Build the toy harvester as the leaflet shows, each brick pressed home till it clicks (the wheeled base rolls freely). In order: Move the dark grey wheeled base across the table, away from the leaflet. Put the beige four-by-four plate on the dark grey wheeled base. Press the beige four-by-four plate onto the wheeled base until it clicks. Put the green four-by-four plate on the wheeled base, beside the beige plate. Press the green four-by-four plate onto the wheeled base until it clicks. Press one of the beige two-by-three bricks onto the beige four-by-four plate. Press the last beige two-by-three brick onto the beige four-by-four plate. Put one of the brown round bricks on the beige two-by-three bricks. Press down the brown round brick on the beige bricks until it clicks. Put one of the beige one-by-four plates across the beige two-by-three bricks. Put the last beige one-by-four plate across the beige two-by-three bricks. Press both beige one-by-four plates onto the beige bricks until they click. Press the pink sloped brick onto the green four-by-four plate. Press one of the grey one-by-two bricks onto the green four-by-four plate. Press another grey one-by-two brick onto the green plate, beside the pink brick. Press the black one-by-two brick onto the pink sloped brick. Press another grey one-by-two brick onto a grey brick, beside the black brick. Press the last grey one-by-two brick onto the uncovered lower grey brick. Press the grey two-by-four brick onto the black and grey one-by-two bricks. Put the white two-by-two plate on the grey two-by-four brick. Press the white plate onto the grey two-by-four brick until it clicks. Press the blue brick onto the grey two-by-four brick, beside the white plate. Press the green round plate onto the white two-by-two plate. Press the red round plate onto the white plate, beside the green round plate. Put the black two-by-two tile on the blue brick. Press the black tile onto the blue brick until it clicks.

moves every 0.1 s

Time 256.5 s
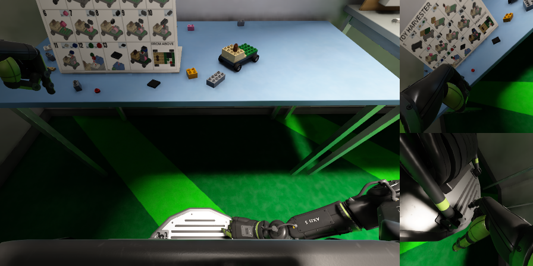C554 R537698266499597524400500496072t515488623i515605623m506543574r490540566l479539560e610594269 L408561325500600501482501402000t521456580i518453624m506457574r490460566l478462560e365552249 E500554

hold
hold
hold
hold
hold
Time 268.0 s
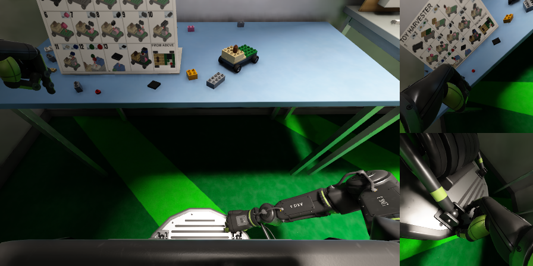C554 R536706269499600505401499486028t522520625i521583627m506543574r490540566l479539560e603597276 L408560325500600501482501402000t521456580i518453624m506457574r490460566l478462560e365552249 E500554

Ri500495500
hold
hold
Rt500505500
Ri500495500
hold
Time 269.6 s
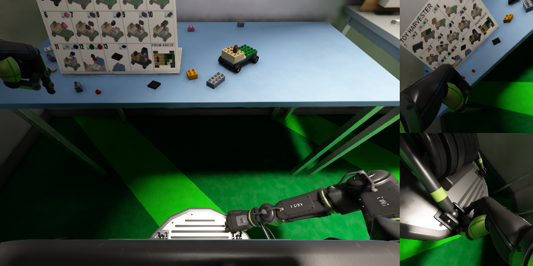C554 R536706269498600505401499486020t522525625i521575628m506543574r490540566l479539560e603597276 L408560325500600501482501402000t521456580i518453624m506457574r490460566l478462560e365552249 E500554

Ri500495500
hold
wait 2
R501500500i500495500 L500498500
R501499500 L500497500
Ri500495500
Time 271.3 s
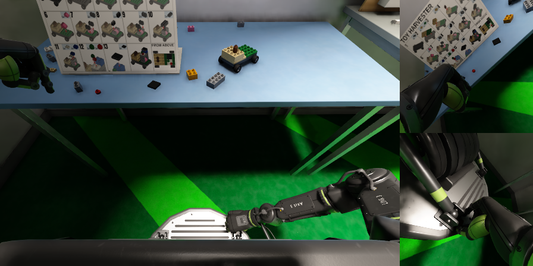C554 R536706269499600505401500486016t522525625i521570628m506543574r490540566l479539560e603597277 L408560325500600501482501402000t521456580i518453624m506457574r490460566l478462560e365552249 E500554

Rt499505500i500501500
Ri500495499
Rt499505500i500495499
Rt500506499
Rt501506499i500496499
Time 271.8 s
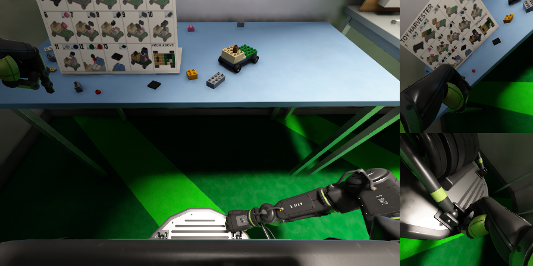C554 R536706269499600505401500486008t521531625i521565627m506543574r490540566l479539560e603597277 L408560325500600501482501402000t521456580i518453624m506457574r490460566l478462560e365552249 E500554

Ri500496499
Rt500502500
Ri500497499
Rt501502500i500498500
Rt501503500
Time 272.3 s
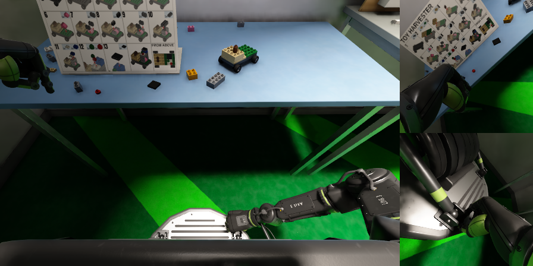C554 R536706269499600505401500486004t522534625i521562626m506543574r490540566l479539560e603597277 L408560325500600501482501402000t521456580i518453624m506457574r490460566l478462560e365552249 E500554

hold
Rt501503500
hold
Rt501501500
hold
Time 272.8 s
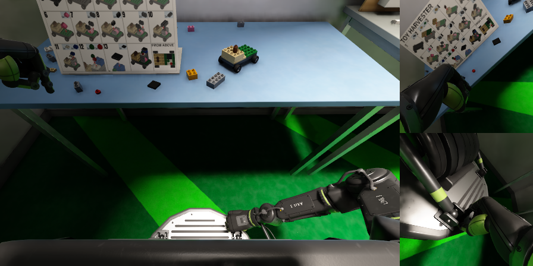C554 R536706269499600505401500486003t523535625i522563627m506543574r490540566l479539560e603597277 L408560325500600501482501402000t521456580i518453624m506457574r490460566l478462560e365552249 E500554

hold
hold
hold
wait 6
Rt499502500i500501500
Rt499508498i500496499
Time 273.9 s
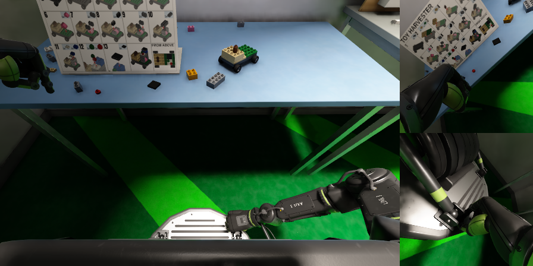C554 R536706269499600505401500486003t523535625i522563627m506543574r490540566l479539560e603597277 L408560325500600501482501402000t521456580i518453624m506457574r490460566l478462560e365552249 E500554

Rt500508498
Rt501508498
hold
Rt502508498
hold
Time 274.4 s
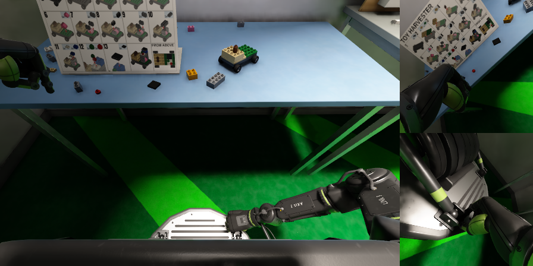C554 R536706269499600505401500486001t523538625i522564627m506543574r490540566l479539560e603597277 L408560325500600501482501402000t521456580i518453624m506457574r490460566l478462560e365552249 E500554

hold
hold
hold
R500498501
R500496502
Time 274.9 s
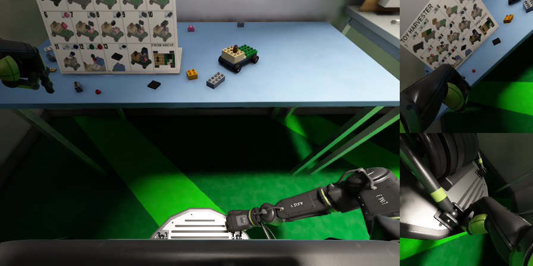C554 R536705270499600505401500486000t524538625i522564627m506543574r490540566l479539560e603596277 L408560325500600501482501402000t521456580i518453624m506457574r490460566l478462560e365552249 E500554

R499495503
R498495503
R498494505
R498494505
R497493505
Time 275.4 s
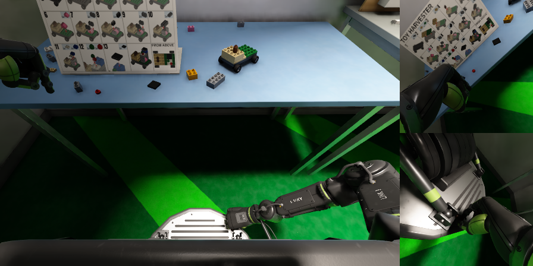C554 R535702272499600506401500486000t524539625i522564627m506543574r490540566l479539560e602594280 L408560325500600501482501402000t521456580i518453624m506457574r490460566l478462560e365552249 E500554

R497493503
R498493502
R499494500
R500496500
hold
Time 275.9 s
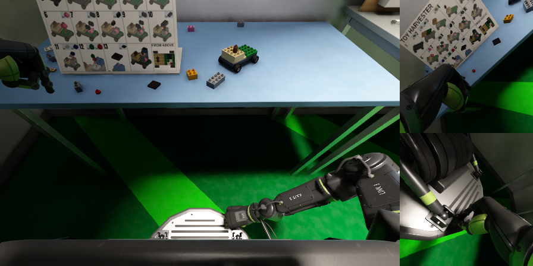C554 R534700272499600505401500486000t524539625i522564627m506543574r490540566l479539560e601591284 L408560325500600501482501402000t521456580i518453624m506457574r490460566l478462560e365552249 E500554

hold
hold
R500492500500504500500
R501484501500510500500
R503482502499515501500
R506484501499519501500e522495480
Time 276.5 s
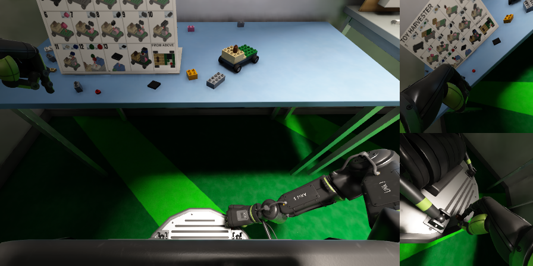C554 R535695273499600505400499499000t524539625i522564627m506543574r490540566l479539560e604588284 L408560325500600501482501402000t521456580i518453624m506457574r490460566l478462560e365552249 E500554

R508486501499521501500e525498471
R510488502499521500500e523499469
R510490503499521500500e519500471
R510492503499521501500e515500475
R511492503499521501500
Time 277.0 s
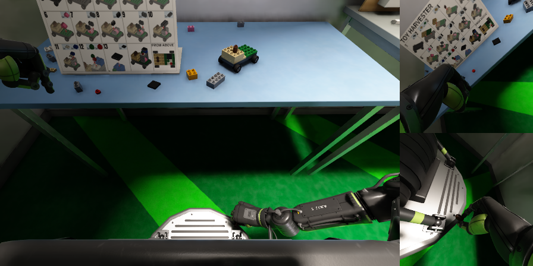C554 R539688274500600503407499538000t524539625i522564627m506543574r490540566l479539560e615587269 L408560325500600501482501402000t521456580i518453624m506457574r490460566l478462560e365552249 E500554

R511492503499521500500
R512492503499521500500
R513491503499521500500
R515489503499520500500
R516488504499519500500
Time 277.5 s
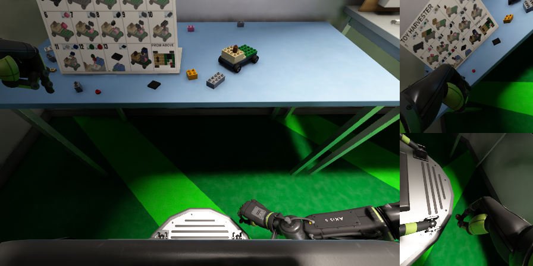C554 R546684275500600501429500570000t524539625i522564627m506543574r490540566l479539560e621585259 L408560325500600501482501402000t521456580i518453624m506457574r490460566l478462560e365552249 E500554

R518488506499513500500
R519488508500506500500
R525485510500504500500
R531481512500505500500
R534478514500506500500
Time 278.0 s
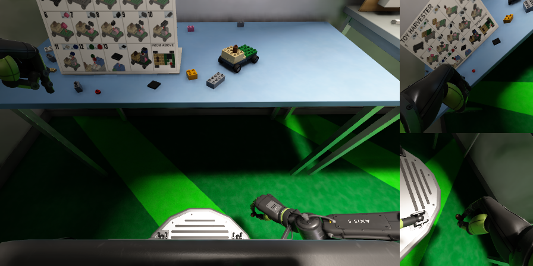C554 R559676280500600500441500581000t524539625i522564627m506543574r490540566l479539560e627574252 L408560325500600501482501402000t521456580i518453624m506457574r490460566l478462560e365552249 E500554

R534478514500506500500
R533478515500507500500
R533478515500508500500
R532477517500508500500
R530476518500508500500
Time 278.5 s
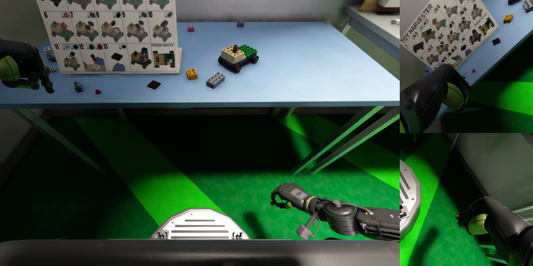C554 R576664288500600500453500588000t524539625i522564627m506543574r490540566l479539560e632559242 L408560325500600501482501402000t521456580i518453624m506457574r490460566l478462560e365552249 E500554

R529475519500508500500
R528475520500508500500
R527474522500508500500
R525474522500507500500
R524474522500507500500
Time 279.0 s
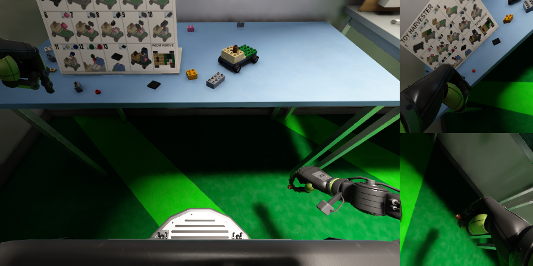C554 R591650299500600500466500594000t524539625i522564627m506543574r490540566l479539560e632549233 L408560325500600501482501402000t521456580i518453624m506457574r490460566l478462560e365552249 E500554

R523474523500507500500
R522474522499506500500e499491495
R520476520499504500500
R515481516500503500500
R511488511500502500500
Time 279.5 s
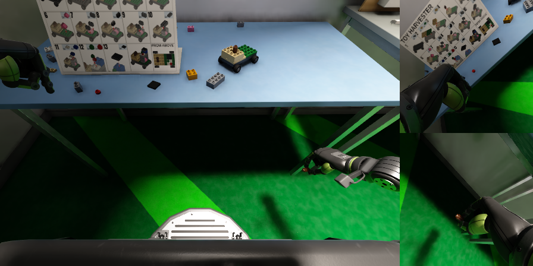C554 R602637309500600500475500597000t524539625i522564627m506543574r490540566l479539560e632544231 L408560325500600501482501402000t521456580i518453624m506457574r490460566l478462560e365552249 E500554

R506493506
hold
hold
hold
R499499501 L500499501
R499496501e500497500 L500496501e500497500
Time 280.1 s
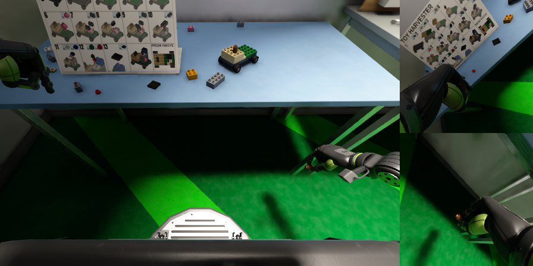C554 R603636311500600500476500597000t524539625i522564627m506543574r490540566l479539560e632543231 L408560325500600501482501402000t521456580i518453624m506457574r490460566l478462560e365552249 E500554

R500492501e500493500 L500492501e500492500
R501489500e500488500 L500488500e500488499
R500485500e500485500 L500485500e500484499
R500481500e500481500 L500482500e500482500
R500478500e500479499 L499478501e500481502
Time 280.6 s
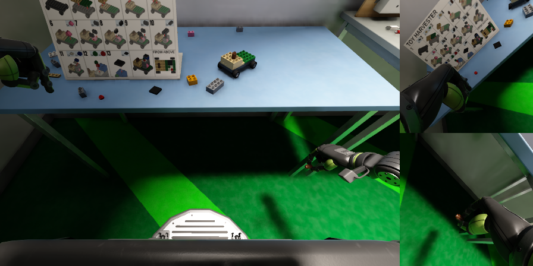C554 R603635311500600500476500597000t524539625i522564627m506543574r490540566l479539560e632543230 L408559325500600501482501402000t521456580i518453624m506457574r490460566l478462560e365552249 E500554

R500475500e500478498 L499475501e501481504
R500474501e500477499 L500474501e501479503
R500476501e500477500 L501476501e500477501
R500478500e500477501 L500477501e500477500
R499477500e500477500 L500477500e500478500
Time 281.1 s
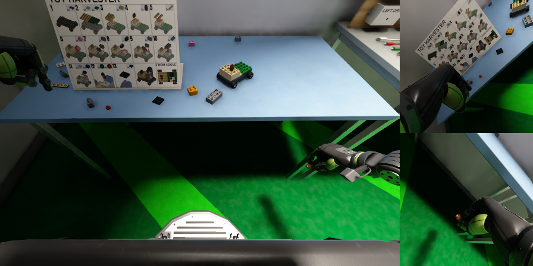C554 R603634311500600500476500597000t524539625i522564627m506543574r490540566l479539560e632543230 L408558325500600501482501402000t521456580i518453624m506457574r490460566l478462560e365552251 E500554

R499477501e500478500 L500478500e500478500
R500479501e500480500 L500480500e500479499
R500481500e500481500 L500481501e500480499
R500480500e500480500 L500480501e500481501
R500479500e500480500 L500479501e500480501
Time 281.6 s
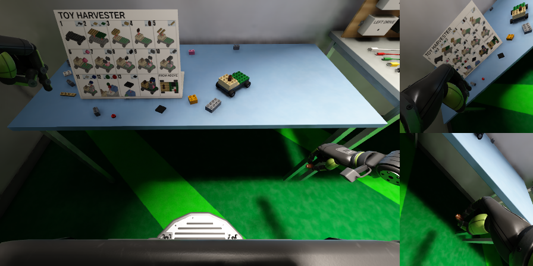C554 R603634311500600500476500597000t524539625i522564627m506543574r490540566l479539560e632542230 L408558325500600501482501402000t521456580i518453624m506457574r490460566l478462560e365552251 E500554

R500478500e500479500 L500478500e500479500
R500479501e500479501 L500479500e500478498
R500478501e500479501 L500479500e500478499
R500479500e500479500 L499479500e500479499
R500478500e500478500 L500478501e500479501
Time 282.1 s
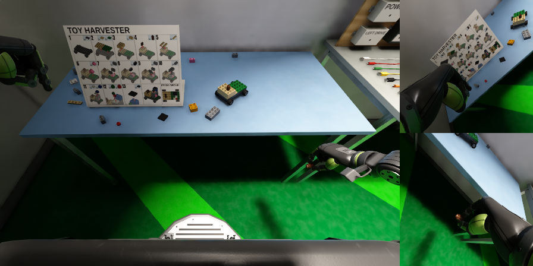C554 R603634311500600500476500597000t524539625i522564627m506543574r490540566l479539560e632541230 L408558325500600501482501402000t521456580i518453624m506457574r490460566l478462560e365551251 E500554

R499479500e500479501 L500479501e500478500
R500478500e500479500 L500478500e500478500
R500477500e500479500 L499478500e500479500
R500477500e500478500 L500477500e500478500
R500478500e500478501 L500477500e500476499
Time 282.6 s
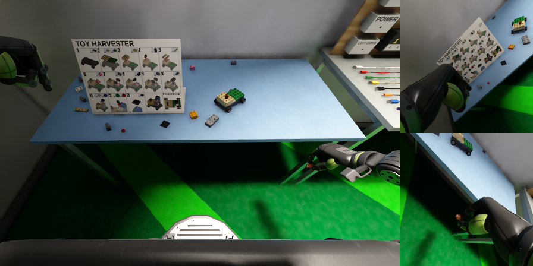C554 R603634311500600500476500597000t524539625i522564627m506543574r490540566l479539560e632543230 L408558325500600501482501402000t521456580i518453624m506457574r490460566l478462560e365553251 E500554

R500477500e500477501 L500477500e500476499
R500476500e500477500 L500476500e500477500
R500476500e500477500 L500476500e500477500
R500476500e500477500 L500476500e500477500
R500477500e500477501 L499477500e500477499
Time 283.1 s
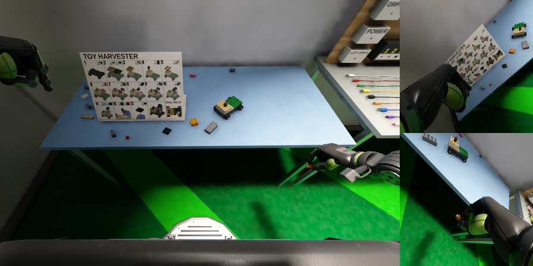C554 R603634311500600500476500597000t524539625i522564627m506543574r490540566l479539560e632543230 L408558325500600501482501402000t521456580i518453624m506457574r490460566l478462560e365553250 E500554

R499476500e500477500 L500476500e500477500
R499477500e500477500 L500477500e500477500
R500479500e500479501 L500479500e500478499
R500483499e500481502 L499483499e499478496
R500486500e501484502 L500487499e499480494
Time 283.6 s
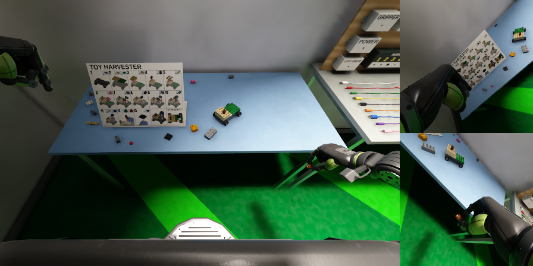C554 R603635311500600500476500597000t524539625i522564627m506543574r490540566l479539560e632543230 L408559325500600501482501402000t521456580i518453624m506457574r490460566l478462560e365552250 E500554

R500490500e500490501 L500490499e500487496
R500493500e500495500 L499494500e500494499
hold
hold
hold
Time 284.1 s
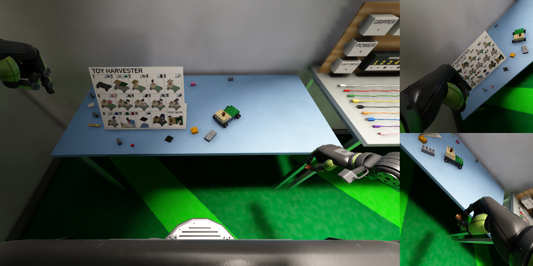C554 R603636311500600500476500597000t524539625i522564627m506543574r490540566l479539560e632544230 L408560325500600501482501402000t521456580i518453624m506457574r490460566l478462560e365552249 E500554

L500498499 B502499500
B510497500
B522495501
R501501503 B534492501
B544489501
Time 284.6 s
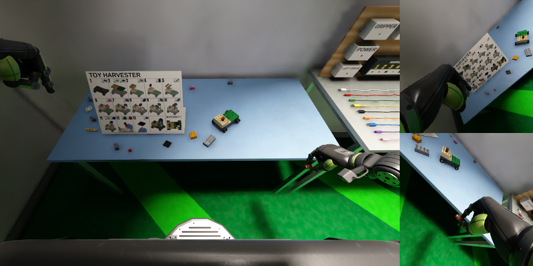C554 R604636312500600501476499597000t524539625i522564627m506543574r490540566l479539560e632544230 L408560326500600501482501402000t521456580i518453624m506457574r490460566l478462560e365553249 E500554

B551487501
B555487502
B555487502
B553487502
B549488502
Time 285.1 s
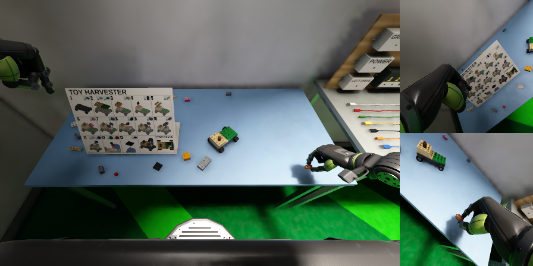C554 R603636311500600500476500597000t524539625i522564627m506543574r490540566l479539560e631543227 L408560325500600501482501402000t521456580i518453624m506457574r490460566l478462560e364552246 E500554

B542490501
B532492501
B520495500
B508498500
hold
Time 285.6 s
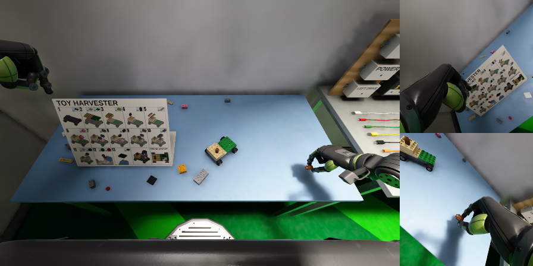C554 R603636309500600500476500597000t524539625i522564627m506543574r490540566l479539560e631543228 L408560324500600500482500402000t521456580i518453624m506457574r490460566l478462560e364552246 E500554

hold
hold
hold
hold
hold
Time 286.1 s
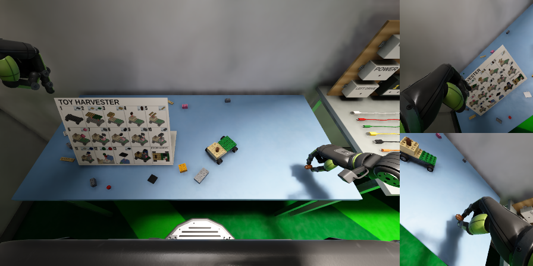C554 R603636311500600500476500597000t524539625i522564627m506543574r490540566l479539560e632544230 L408560325500600501482501402000t521456580i518453624m506457574r490460566l478462560e365552248 E500554

hold
hold
R496502506
R493506515
R489510524500501500500
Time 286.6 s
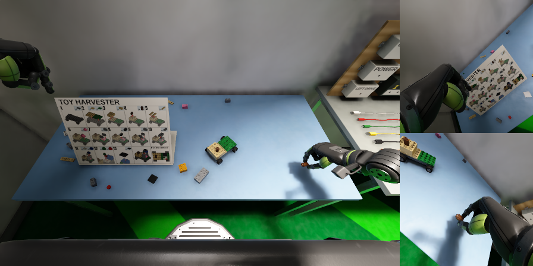C554 R601638315500600500476500597000t524539625i522564627m506543574r490540566l479539560e632546233 L408560325500600501482501402000t521456580i518453624m506457574r490460566l478462560e365552249 E500554

R487512528
R486512530500501500500
R486512530
R486512529501501499500
R486512529501502499500
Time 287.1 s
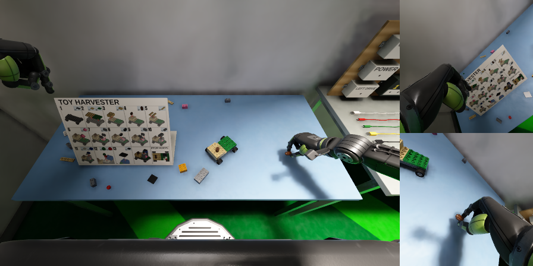C554 R594645331500600500478500597000t524539625i522564627m506543574r490540566l479539560e631560247 L408560325500600501482501402000t521456580i518453624m506457574r490460566l478462560e365552249 E500554

R487515527
R488519524500501500500
R492523517
R496525510
R498521503
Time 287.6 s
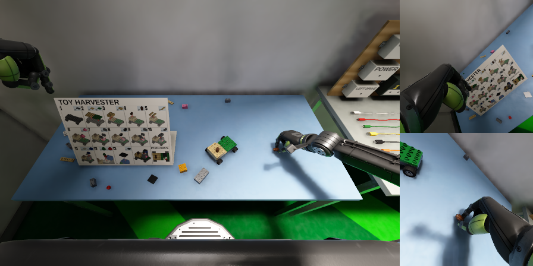C554 R589657341500600499479501598000t524539625i522564627m506543574r490540566l479539560e626572258 L408560325500600501482501402000t521456580i518453624m506457574r490460566l478462560e365552248 E500554

R499514500
R500506499
hold
R500499499
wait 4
R500498499
hold
hold
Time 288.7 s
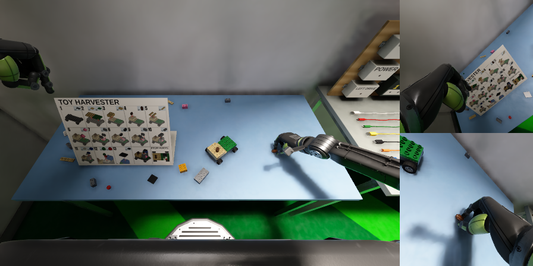C554 R589660341500600500479500598000t524539625i522564627m506543574r490540566l479539560e625574259 L408560325500600501482501402000t521456580i518453624m506457574r490460566l478462560e365552248 E500554

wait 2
R500501499
R500502499
R500502499
R500502499
R500502499
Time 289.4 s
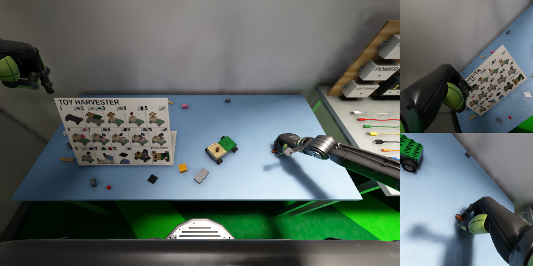C554 R589661341500600500479500598000t524539625i522564627m506543574r490540566l479539560e625575259 L408560325500600501482501402000t521456580i518453624m506457574r490460566l478462560e365552248 E500554

R500501499
R500501499
hold
hold
hold
hold
